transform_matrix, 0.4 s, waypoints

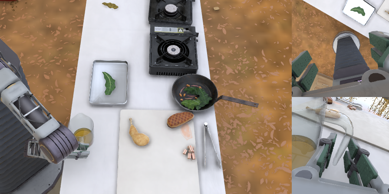R 198 -498 73, 75 -54 -37, -59 -81 0, 28. L 508 -21 701, 0 0 -100, 0 -100 0, 112. Camera -183 -1194 1598, 43 38 -82, 71 -71 4
right matrix: 0.298 -0.586 0.754 0.198 -0.217 -0.811 -0.544 -0.498 0.929 -0.002 -0.369 0.073; gripper: 0.028
left matrix: 1.000 0.001 -0.002 0.508 0.001 -1.000 0.001 -0.021 -0.002 -0.001 -1.000 0.701; gripper: 0.112

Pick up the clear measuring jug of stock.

right matrix: 0.299 -0.583 0.755 0.197 -0.218 -0.812 -0.541 -0.498 0.929 -0.003 -0.370 0.073; gripper: 0.000
